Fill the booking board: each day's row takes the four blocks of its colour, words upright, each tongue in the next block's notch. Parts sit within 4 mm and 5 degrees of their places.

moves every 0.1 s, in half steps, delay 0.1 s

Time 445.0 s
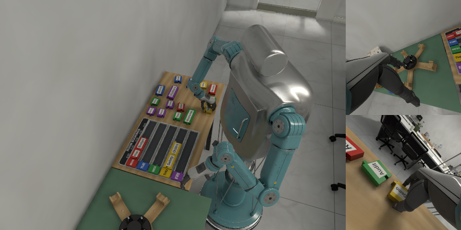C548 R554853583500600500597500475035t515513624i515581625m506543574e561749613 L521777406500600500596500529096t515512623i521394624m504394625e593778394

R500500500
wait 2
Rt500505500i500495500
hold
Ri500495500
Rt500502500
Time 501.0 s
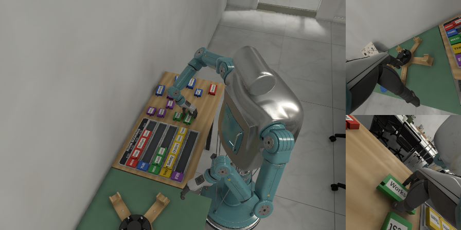C548 R522853567500600500594500466035t515513625i515580626m507544574e542767610 L521801405500600500596500529096t515512623i521394624m504394625e592803392

Ri500495500
Rt500504500i500494500
Ri500495499
Rt501509499i501490498m500500497
Rt501515497i501485497
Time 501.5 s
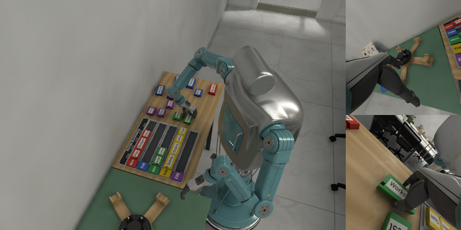C548 R522853567500600500594500466031t515515625i515576626m507544574e542767610 L521801405500600500596500529096t515512623i521394624m504394625e592803392

Rt501516497m500500497
R500494500t501517497i502484497m500500497
R500472500i502484497m500500497
R496454496500504500500m500500497
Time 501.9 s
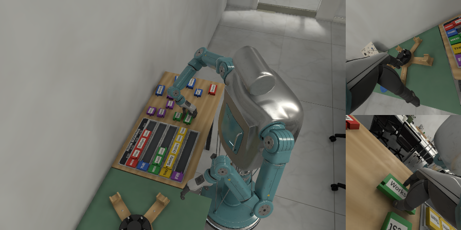C548 R522853567500600500594500466029t515516624i515576625m507544571e542766610 L521801405500600500596500529096t515512623i521394624m504394625e592803392

R487450483500512500500m500500497
R474458464500526500500
R458470443500548500500m500500497
R450480431500566500500
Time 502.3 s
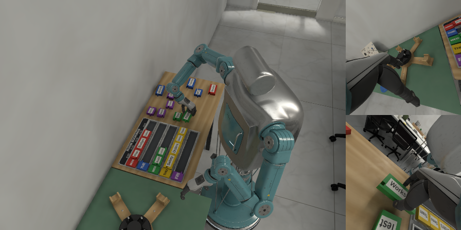C548 R518842562500600500588501453029t515516624i515576625m507544567e541763611 L521801405500600500596500529096t515512623i521394624m504394625e592803392

R450490433500574500500m500500497
R458496439498574500500
R461500447498576500500
R465502452500576500500
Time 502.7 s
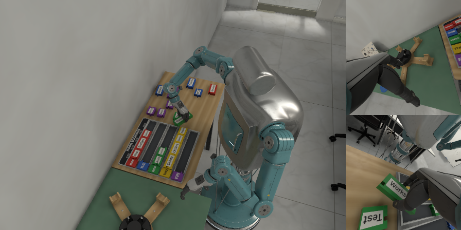C548 R508840549500600500553500415029t515516624i515576625m507544564e541765610 L521801405500600500596500529096t515512623i521394624m504394625e592803392

R469500456500576502500
R471500460500576502500
R472502462500574502500
R474502464500574500500
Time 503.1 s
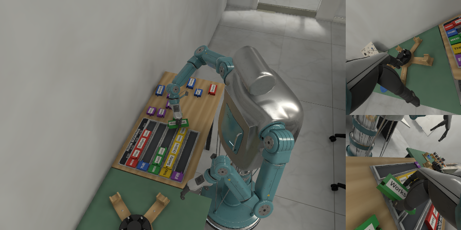C548 R502841540500600501500501400029t515516624i515576625m507544563e543764611 L521801405500600500596500529096t515512623i521394624m504394625e592803392

R476502464498576500500
R478502465498576500500
R478502465498574502500
R476502466500576502500e538588468
